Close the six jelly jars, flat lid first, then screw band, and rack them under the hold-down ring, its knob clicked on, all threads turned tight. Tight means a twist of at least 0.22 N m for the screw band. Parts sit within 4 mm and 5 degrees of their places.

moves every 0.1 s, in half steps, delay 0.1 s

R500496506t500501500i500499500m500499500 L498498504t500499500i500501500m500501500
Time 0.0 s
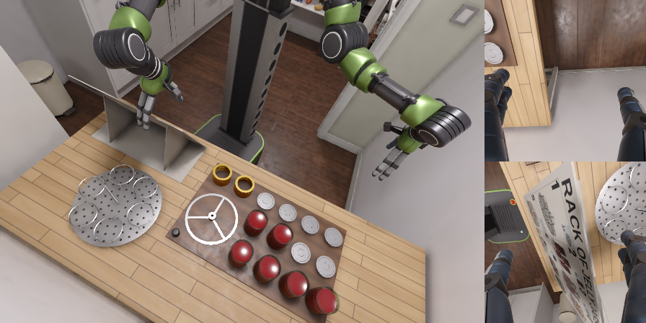C556 R460631375500600500443500418126t500425646i512574647m488574647e459552444 L641639353500600500557500582126t500575645i512426647m488426647e587581414

R502492502498508502500t500509500i500491500m500491500 L484508505490490503500t500491500i500509500m500509500
R504486496496520506500t500512500i500488500m500488500 L461526509476476506500t500488500i500512500m500512500
R505480492495538510500t500511499i500489499m500489499 L425550516458452507500t500489500i500511500m500511500
R509474491493554517500t500510499i500490499m500490499 L389566523444428506500t500489500i500511500m500511500
R514470501496568520500t500511500i500489500m500489500 L362570533442408502500t500489500i500511500m500511500
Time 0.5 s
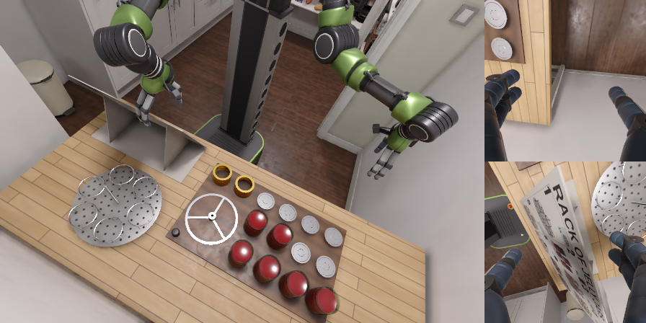C556 R461629373495600499430495429102t500440645i512559647m488559647e460557447 L631646353499598481538518591103t500561646i512441647m488441647e582588424

R519468517498578522500t500512500i500488500m500488500 L345564542446396502500t500489500i500511500m500511500
R521470536502582524500t500505501i500496501m500496501 L340550553460388503500t500489500i500511500m500511500
R524474556506584524500t500514500i500489500m500489500 L340536561472386506500t500498500i500502500m500502500
R528480576509582517500t500503500i500498500m500498500 L343522566483386509500t500488500i500509500m500509500
R529488594511580509500t500513499i500489500m500489500 L345516570489386513500t500500499i500500499m500500499
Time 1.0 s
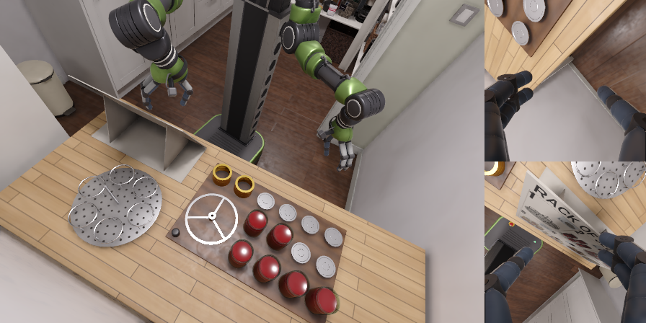C556 R465623380479598508404482477073t500455646i512545647m488545647e464571458 L600656363523590462466544584077t500547646i512453647m488453647e563599451

R526498608510568497500t500497500i500501500m500501500 L343512572489388515500t500489499i500509500m500509500
R523510617505556488500t500496500 L343510574489388515500t500498500i500501500m500501500
R519512621501540482500 L341508575487388511500t500501500
R516512623494526480500 L341508575487388509500t500504500
R514504623491516483500 L341510573487390507500
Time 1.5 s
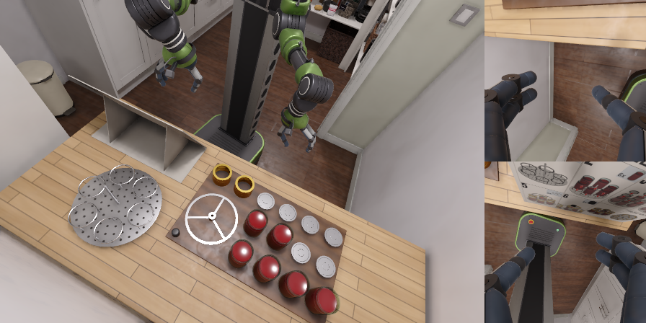C556 R470624405493598516402490516076t500453646i512546647m488546647e465588480 L565658379542589484413544522070t500544645i512457647m488457647e559600470

R514496623487510485500 L345512572487392507500
R512490623485506489500 L352512578489392513500
R512484625485504493500 L359510589488390523500
R509482620486502495500 L376508602485394539500
R507480610488502497500 L397508614480400556500
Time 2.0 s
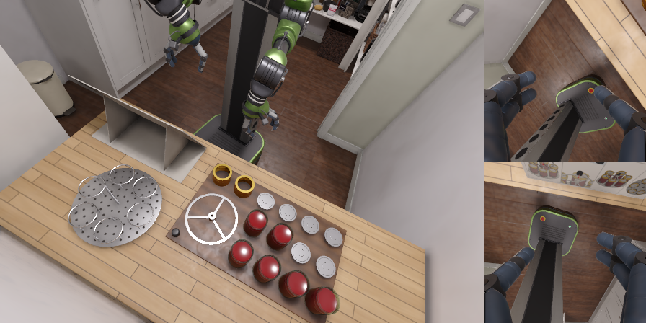C556 R473622430500600505402499520076t500453646i512546647m488546647e466598508 L536660398533594507419531451071t500545645i512457647m488457647e566598480

R505484592490500499500 L426506606479420560500
R505486570492500501500 L455502588478442554500
R503492544 L476500556483466537500
R502496520498500500500 L490500529490484521500
hold
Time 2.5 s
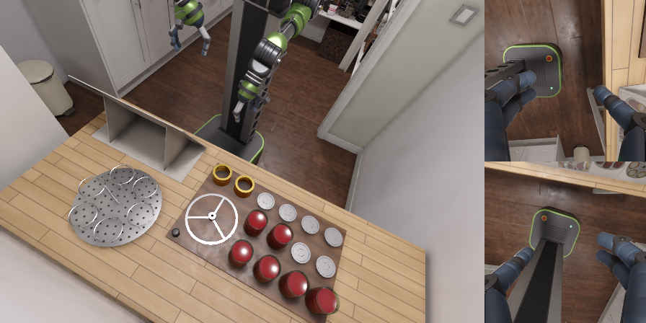C556 R474620441500600500402500521076t500453646i512546647m488546647e468600522 L528661412502600501435503424071t500545645i512457647m488457647e579590499

R500500500
hold
hold
hold
hold
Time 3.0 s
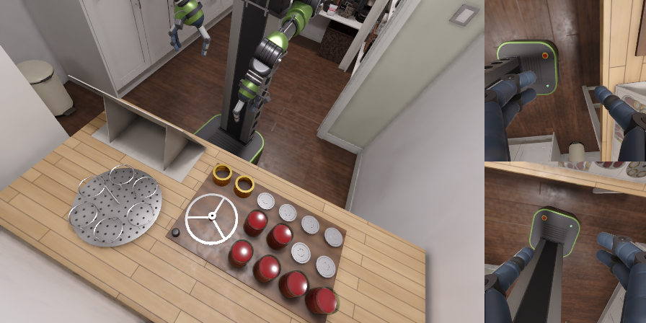C556 R473620441500600500402500521076t500453646i512546647m488546647e468600522 L528661412501600501435502424071t500545645i512457647m488457647e579590499

R502498504 L502498504
R502498504
L500498504
R500500504
hold
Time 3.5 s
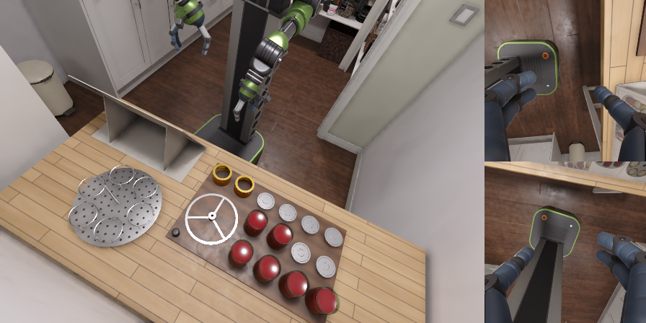C556 R474620441500600500402500521076t500453646i512546647m488546647e468600523 L528661412501600501435502424071t500545645i512457647m488457647e580590500

hold
hold
B501500500
B505502503
B514505509
B524510515
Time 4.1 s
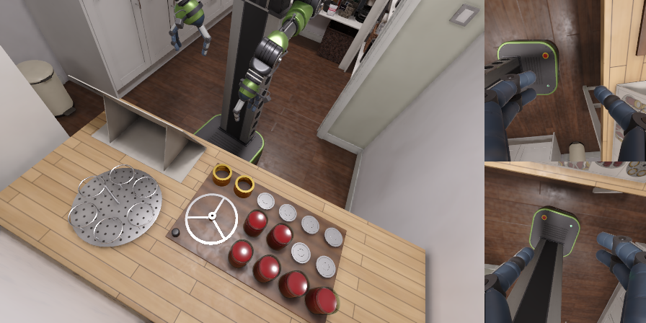C556 R474620441500600500402500520076t500453646i512546647m488546647e467600520 L528661412501600501436501423071t500545645i512457647m488457647e579590498

B534513520
B542517525
B550520530
B555523534
B559524536
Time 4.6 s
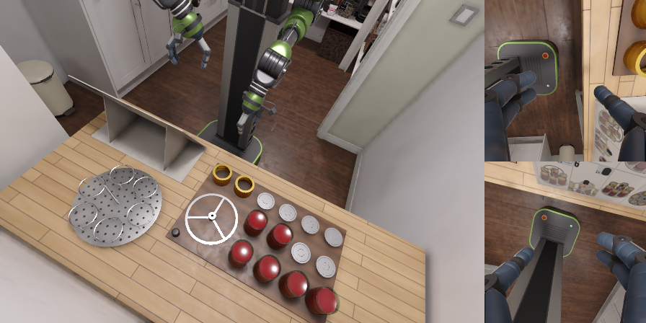C556 R475620415500600500401500512076t500453646i512546647m488546647e462600491 L532661391501600501442502418071t500545645i512457647m488457647e575590479

B561525538
B562525538
B562525538
B560525537
B556523535
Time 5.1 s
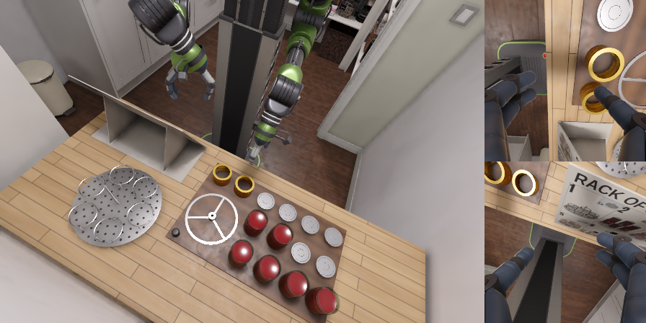C556 R483620372500600500400500497076t500453646i512546647m488546647e459600449 L542661356501600501455502411071t500545645i512457647m488457647e572590453

B550520531
B544517527
B536514522
B527511516
B517507510
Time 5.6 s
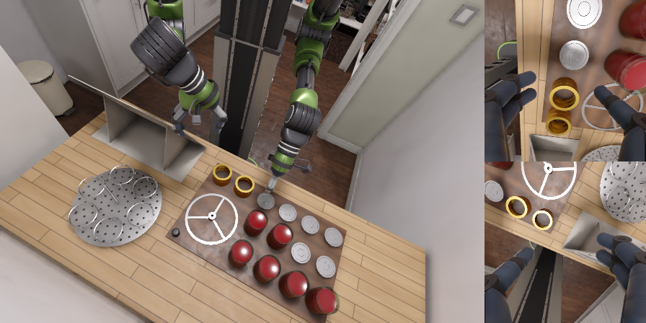C556 R491620346500600500401500488076t500453646i512546647m488546647e460600422 L552661336501600502463502407071t500545645i512457647m488457647e573590436

hold
hold
hold
hold
hold
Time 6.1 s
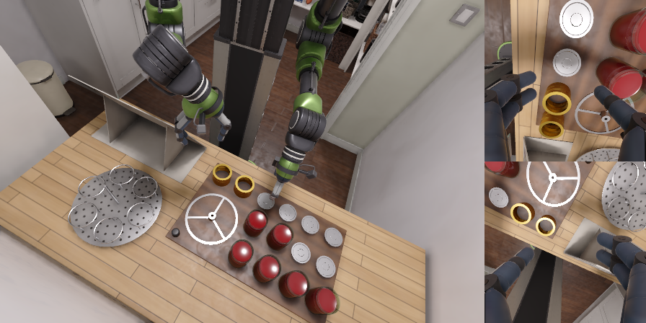C556 R492620345500600500401500487076t500453646i512546647m488546647e460600420 L553661335501600501464501407071t500545645i512457647m488457647e573590434

hold
hold
hold
hold
hold
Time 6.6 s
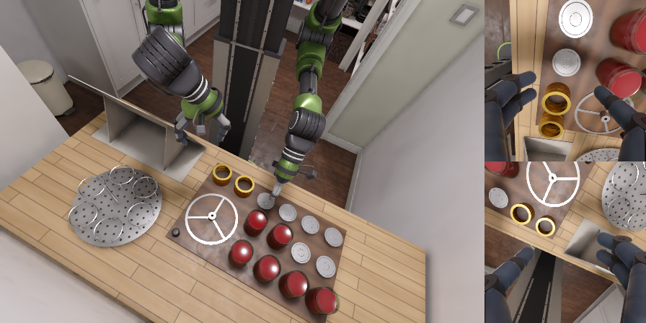C556 R492620344500600500401500487076t500453646i512546647m488546647e460600419 L553661334501600502464502407071t500545645i512457647m488457647e573590434

R499500504
R499510502e500510500 L499510502e500510500
R500526500e500526500 L500524500e500526500
R500538500e500540500 L500540500e500540500
R499540502e501544498 L500540500e500542500
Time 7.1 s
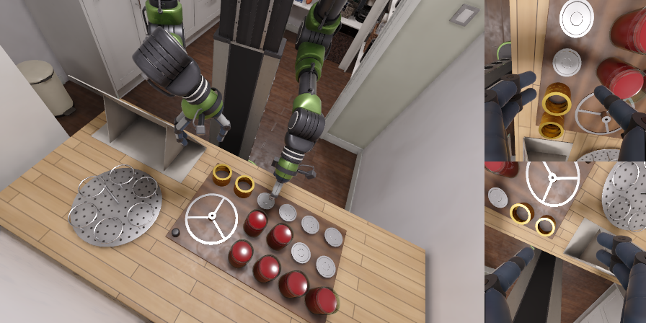C556 R492623344500600500401500487076t500453646i512546647m488546647e460603419 L553664335501600501464502407071t500545645i512457647m488457647e573593434

R499528502e501532498 L499528502e500532500
hold
hold
hold
L498530499500496500500
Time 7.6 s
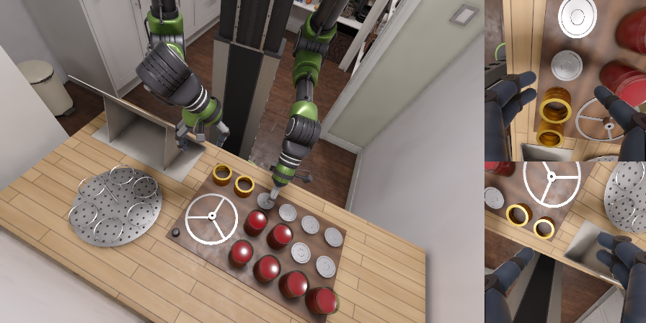C556 R492627344500600500401500487076t500453646i512546647m488546647e460607419 L552668335501600501464502407071t500545645i512457647m488457647e573597434

L496558499500494500500
L496578499500494500500
L498572499498494501500
L500550500
hold
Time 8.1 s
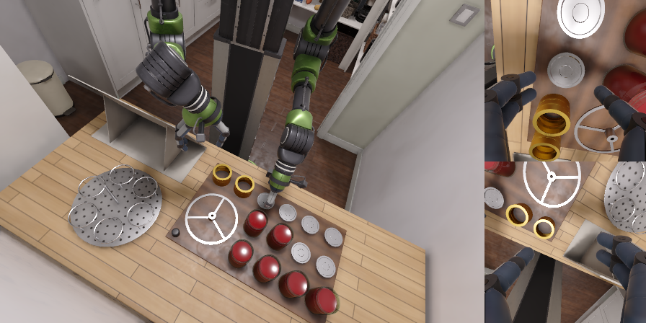C556 R492627344500600500401500487076t500453646i512546647m488546647e460607419 L552680334500600501468501405071t500545645i512457647m488457647e573598431

L499508502500500500500
hold
hold
hold
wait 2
L501498498
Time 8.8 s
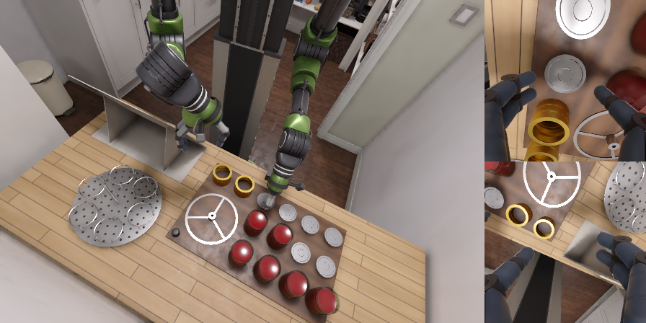C556 R492627344500600500401500487076t500453646i512546647m488546647e460607419 L552681334500600501468501405071t500545645i512457647m488457647e573599431

hold
hold
hold
L499516502
L499530502
L499544504
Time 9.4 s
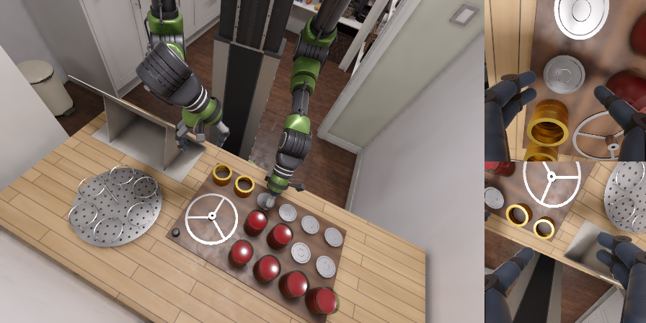C556 R492627344500600500401500487076t500453646i512546647m488546647e460607419 L552683334500600501468501405071t500545645i512457647m488457647e573599430

L501546504
L501546502
L501540502
L499526502
hold
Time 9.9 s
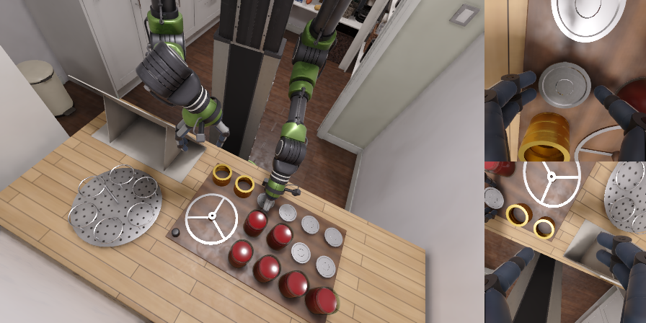C556 R492627344500600500401500487076t500453646i512546647m488546647e460607419 L552692334500600501468501405071t500545645i512457647m488457647e572600427

hold
L500500500
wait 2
Lt500495500i500505500m500505500
hold
Lt500495500i500505500m500505500
Li500502500m500502500
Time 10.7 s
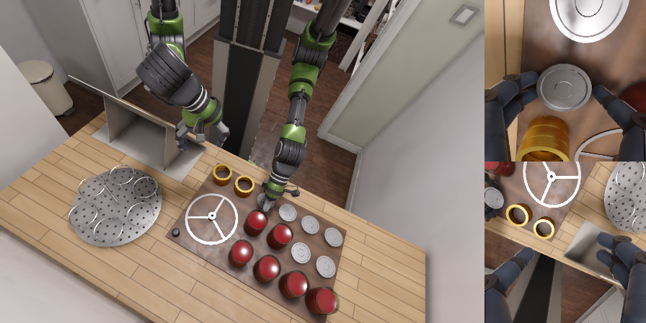C556 R492627344500600500401500487076t500453646i512546647m488546647e460607419 L552693334500600501468501405063t500540645i512461647m488461647e572600427

L499500502500498500500
L499498502t500497500i500502500m500502500
L499494504500500500500
L499486504500504500500
L500470508500506500500
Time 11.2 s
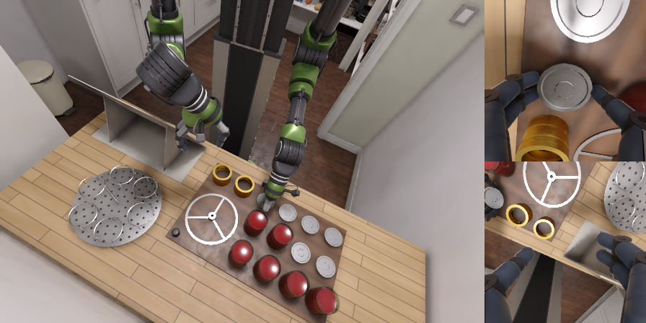C556 R492627344500600500401500487076t500453646i512546647m488546647e460607419 L552691334500600501467501406061t500540646i512461647m488461647e572600427

L499450512500510500500
L492418514500520500500
L482392506500528500500
L464380472500530500500
L450390437500526500500
